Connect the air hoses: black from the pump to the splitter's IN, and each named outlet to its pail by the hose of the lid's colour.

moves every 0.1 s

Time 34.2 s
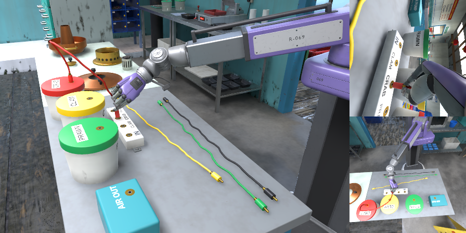C529 R451609473431570518475500403000t515539621i516558621m506534581r492530572l483531564e514565488

Rt501510497i502490497m501499496r500499496l501500496
Rt501507498i501493498m500499496r500499496l501500496
Rt500505499i500495499m500499496r500499496
Rt500504499i500496499m500499496r500500497l501500499
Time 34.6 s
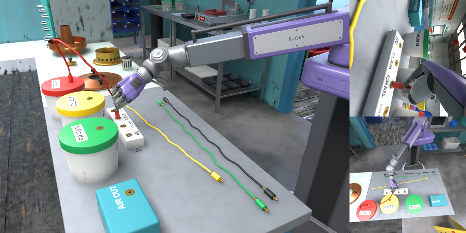C529 R451609473431570518475500403000t515539622i516559622m507533576r492528568l483531559e514565488

Rt501508497i501492498m500500499r500501499l500500502
Rt502518492i503482494l500500503
R500500500500500499500t504528485i505471487m500500499r500501498l500500502
Rt504531483i506469485m500500497r500500497l501500499
Ri506469485m500500496r500500496l501500498
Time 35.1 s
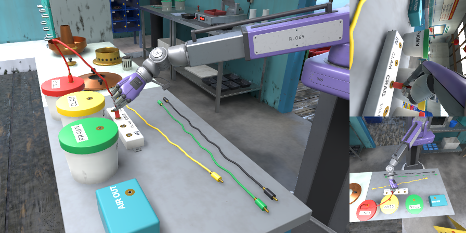C529 R451609473432571518475500403000t515540621i517557621m507533575r492529568l483531560e513565488

Rt504530483m500500496r500500496l501500497
Ri506468484r500500496
hold
hold
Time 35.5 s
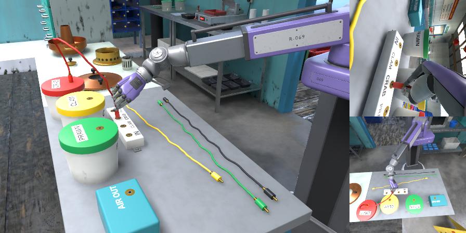C529 R451609473432571518475500403000t515541621i517558621m507533571r492529564l483531557e513565488

R500501500
R501502500
R501504501
R501505502
R501506503
